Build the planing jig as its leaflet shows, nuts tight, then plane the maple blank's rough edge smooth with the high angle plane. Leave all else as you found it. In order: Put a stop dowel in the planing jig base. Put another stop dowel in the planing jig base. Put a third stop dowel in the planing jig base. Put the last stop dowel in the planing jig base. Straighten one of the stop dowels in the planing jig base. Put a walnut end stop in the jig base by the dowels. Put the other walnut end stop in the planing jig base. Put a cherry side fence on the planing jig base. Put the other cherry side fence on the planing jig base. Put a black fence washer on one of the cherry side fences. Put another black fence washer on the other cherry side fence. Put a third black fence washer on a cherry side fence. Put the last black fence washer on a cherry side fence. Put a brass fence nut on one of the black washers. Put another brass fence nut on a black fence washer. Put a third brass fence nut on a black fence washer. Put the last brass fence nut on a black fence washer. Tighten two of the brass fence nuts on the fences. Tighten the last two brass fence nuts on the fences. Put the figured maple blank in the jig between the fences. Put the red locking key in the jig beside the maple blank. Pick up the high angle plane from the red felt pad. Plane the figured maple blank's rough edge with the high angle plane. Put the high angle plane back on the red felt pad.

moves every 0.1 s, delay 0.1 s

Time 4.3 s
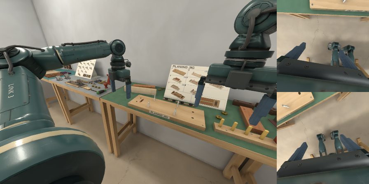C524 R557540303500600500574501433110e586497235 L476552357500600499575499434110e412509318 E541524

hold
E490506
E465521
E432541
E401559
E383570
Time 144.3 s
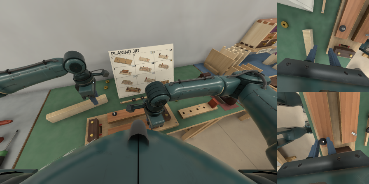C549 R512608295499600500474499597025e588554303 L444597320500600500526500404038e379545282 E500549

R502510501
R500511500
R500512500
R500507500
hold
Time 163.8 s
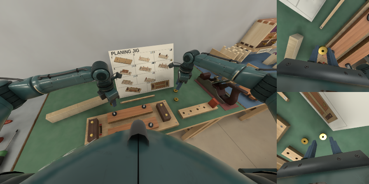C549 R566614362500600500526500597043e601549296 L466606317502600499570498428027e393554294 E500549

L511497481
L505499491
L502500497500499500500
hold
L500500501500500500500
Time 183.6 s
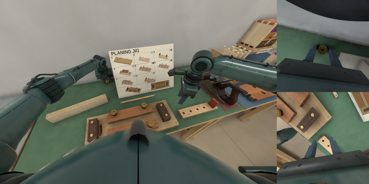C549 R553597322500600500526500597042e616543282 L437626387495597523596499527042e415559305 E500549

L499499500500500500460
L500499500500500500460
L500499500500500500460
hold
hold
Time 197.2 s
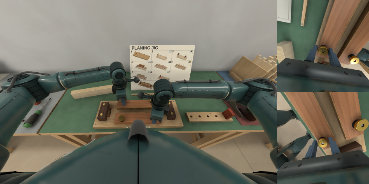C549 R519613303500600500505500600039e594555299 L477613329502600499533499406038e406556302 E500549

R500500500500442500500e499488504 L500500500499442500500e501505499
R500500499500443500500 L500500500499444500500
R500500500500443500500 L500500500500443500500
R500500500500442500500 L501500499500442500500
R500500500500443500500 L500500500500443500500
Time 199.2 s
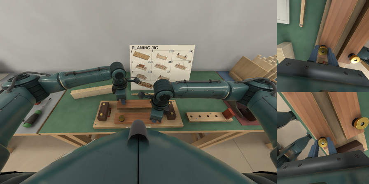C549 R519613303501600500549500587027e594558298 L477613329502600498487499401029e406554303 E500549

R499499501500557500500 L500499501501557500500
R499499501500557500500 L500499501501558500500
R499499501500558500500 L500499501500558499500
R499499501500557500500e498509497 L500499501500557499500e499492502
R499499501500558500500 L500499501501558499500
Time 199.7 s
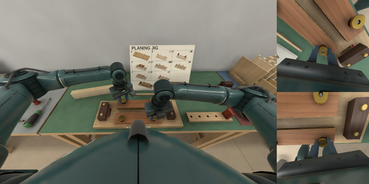C549 R519613303500600500600500498027e593565296 L477613329502600498407501464029e406551303 E500549

R499499501500557500500 L500499501501558499500
R499499501500556500500 L500499501501556499500
R499499501500558500500 L500499501501557499500
R500498501500554500500e497510496 L500499501500554499500
R500498501500533500500 L500498501500533500500
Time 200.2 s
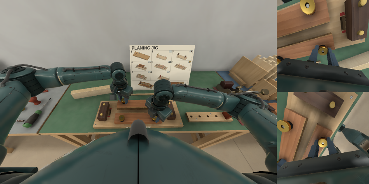C549 R519613303500600500546499411027e592571293 L477613329502600499423502564029e406548304 E500549

R500498501500512500500 L500498501500511500500
hold
hold
R499498501500476500511 L500498501500476500510e499498500
R500498501500452500500 L500498501500452500509
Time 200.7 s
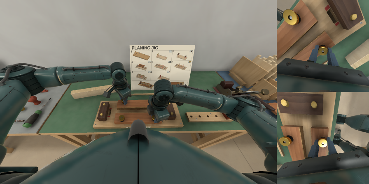C549 R519613303500600500532500405027e592571293 L477613329501600499434502575030e406547304 E500549

R500499501500442500500 L500500500500443500500
R500500500499441500500 L500502500500443500500
R500500499500443500500e502485506 L500501499500444500500e499504499
R500500499500444500500 L500500499500443500500
R500500500500443500500 L500500500500443500500
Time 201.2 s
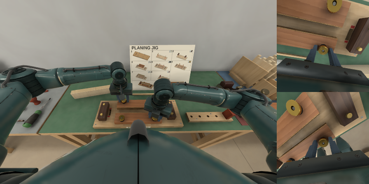C549 R519613303500600500598500482038e593564296 L477613329502600499402501481038e406550303 E500549

R501500500500443500500 L500500500500443500500
R500500500500444500500 L500500500500443500500
R500500500500443500500e500487505 L500500500500442499500e500504498
R500500500500442500500 L500501500500442500500
R500500500500443500500 L500500500499443500500
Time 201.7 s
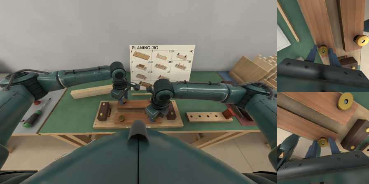C549 R519613303500600500564500577038e594558298 L477613329502600499471500404038e406554302 E500549

R500500499500443500500 L500500500499443500500
R500500500500442500500 L500500499500443500500e499505498
R500500500500442500500 L500500499500443500500
R500500500500442500500e499488504 L500500500500442500500
R500500500500443500500 L500500500500443500500
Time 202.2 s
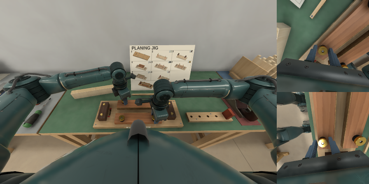C549 R519613303501600500463501593038e594553300 L477613329502600499569498428038e407558301 E500549

R500500500500443500500 L500500500500443500500
R500500500500443500500 L500500500500443500500e501506498
R500500500500443500500 L500500500500443500500
R500500500500443500500 L501500500500443500500
R500500500499451500462 L500500500500450500462
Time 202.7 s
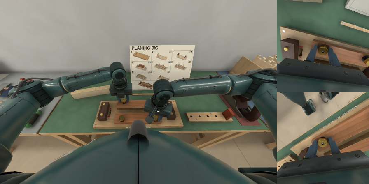C549 R519613303501600500401501511038e593548301 L477613329502600499596499527038e408562300 E500549

R500499500500491500500 L500500500500490500500
R500499500500533500500e502502499 L500500500500533500500
R500499500500553500500 L500500500500554500500
R499499500500557500500 L500500500500557500500e497489503
R499499500501557500500 L500500500500557500500
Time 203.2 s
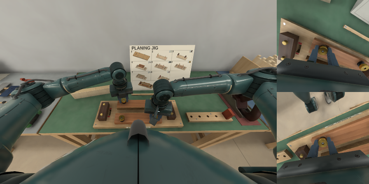C549 R519613303501600499407501537028e593550301 L477613329502600499600498501029e407560301 E500549

R499499500501557500500 L500500500500557500500
R500499500500557500500 L500500500500557500500
R499499500500558500500 L500500501500558500500
R499499500500557500500e500507498 L500500501500557500500e499490503
R499499500500557500500 L500500501500557500500
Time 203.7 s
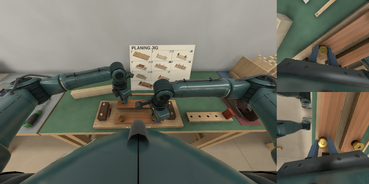C549 R519613303501600499488501599028e594555299 L477613329502600499549498413029e406556302 E500549

R499499500500557500500 L500500501500557500500
R499499500501557500500 L500499501500557500500
R499499501501558500500 L500499501500558500500
R499499501500558500500 L500499501500558500500e500491502
R499499501500558500500 L500499501500558500500
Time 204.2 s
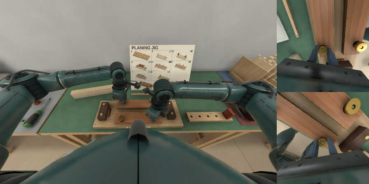C549 R519613303501600499581500558028e594561297 L477613329502600499447500415029e406552303 E500549

R499499501501557500500 L500499501500557500500
R499499501500557500500e498509497 L500499501500557500500
R499499501500557500500 L500499501500557500500
R499498501500557500500 L500499501500557500500
R499498501500558500500 L500499501500558500500e501492502
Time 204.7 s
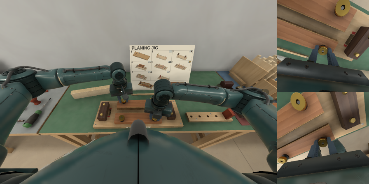C549 R519613303500600499590499457028e593567295 L477613329502600499400502506029e406550303 E500549

R499498501500557499500 L500499501500557500500
R499498501500553499500 L500499501500553500500
R499498501500533500500 L500499501500533500500
hold
R499498501500502500500 L500499501500502500500
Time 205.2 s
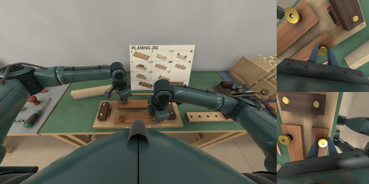C549 R519613303501600499529499404028e592572293 L477613329501600499437502578029e406547304 E500549

hold
hold
R499498501500476500510e503492504 L500499501500476500510
R499498501500452500500 L500499501500452500509
R500499500500442500500 L500500500500443500500
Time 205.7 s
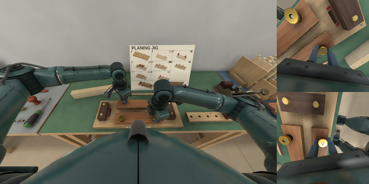C549 R519613303501600500550499413037e592570294 L477613329502600499421502561037e406548304 E500549

R501501499500442500500e504485506 L500500500500442500500e499503499
R501500500500443500500 L500500500500443500500
R500500500500443500500 L500500500500443500500
R500500500499444500500 L500501499500443500500
R500500500499443500500 L500500500500442500500e500504499
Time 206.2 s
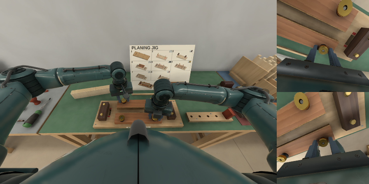C549 R519613303500600500600500503038e594563297 L477613329502600499408501460038e406551303 E500549

R500500500500443500500 L500500500500443500500
R500500500500443500500 L500500500500443500500
R500500500500443500500e501487504 L500500499500443500500
R500500500500442500500 L500500500499443500500
R500500499500443500500 L500500500500443499500
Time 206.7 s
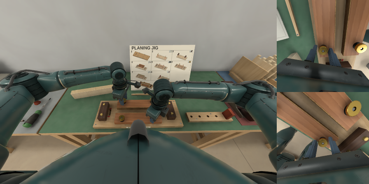C549 R519613303501600500545500589038e594557299 L477613329502600499492499400038e406555302 E500549

R500500499500444500500 L500501500500443500500e500505499
R500500500500443500500 L500500500500443500500
R500500501500443500500e500487504 L500499500500443500500
R500500500499443500500 L500500500500443500500
R500499500500442500500 L500500500499442500500
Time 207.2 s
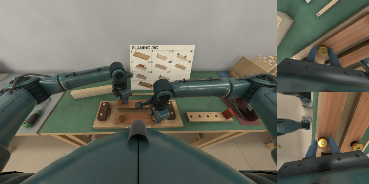C549 R519613303501600500444501583038e593551301 L477613329502600499583498444038e407558301 E500549

R500500500500442501500 L500500500499442500500
R500500500500442500500 L500500499500443500500e501506498
R500500500500444500500 L501500499500444500500
R500500499500450500462 L500500500500450500462
R500500500500490500500 L500500501500490500500
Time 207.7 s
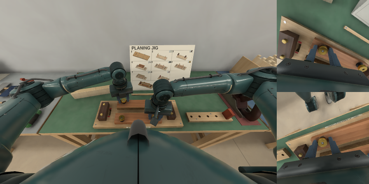C549 R519613303501600500400501492038e593547302 L477613329502600499589499545036e408563300 E500549

R500500500500533500500 L500500500500533500500
R500500500500554500500e502507498 L500500500500554500500
R500500500500557500500 L500500500500557500500
R500500500500558500500 L500500500500558500500e498489503
R500500500500558500500 L500500500500558500500
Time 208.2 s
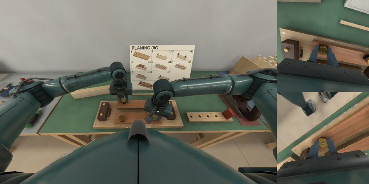C549 R519613303501600500416501555029e594551301 L477613329501600499598498480028e407559301 E500549

R500500500500558500500 L500500500500558499500
R500500500500557500500 L500500500500556499500
R500500500500558500500e500506498 L500500500500557500500
R500499500500557500500 L500500501500557500500
R500499500500557500500 L500499501500558500500e499491502
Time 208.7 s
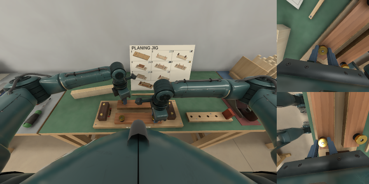C549 R519613303500600499509501600029e594555299 L477613329502600499529498404028e407555302 E500549

R500499500500556499500 L500499501500557500500
R500499500500557499500 L499499501500557500500
R499499500500558500500 L500499501500557500500
R499499501500558500500 L500499501500558500500e499490502
R499499501500557500500 L500499501500557500500
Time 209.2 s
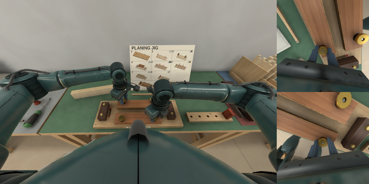C549 R519613303500600499592500540029e594562297 L477613329502600499430500428028e406551303 E500549

R499499501500557500500 L500499501500557500500
R499499501500558500500 L500499501500558500500
R499499501500557499500 L500499502501557500500
R499499501500557499500e498510497 L500499502501557499500
R499499501500557500500 L500499502500557499500
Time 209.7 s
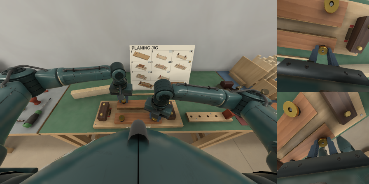C549 R519613303500600499579499439029e593568294 L477613329501600499404502527028e406549304 E500549

R499499501500554500500 L500499502500554500500
R499499501500534500500 L500499501501534500500
hold
hold
L500499501500500500500
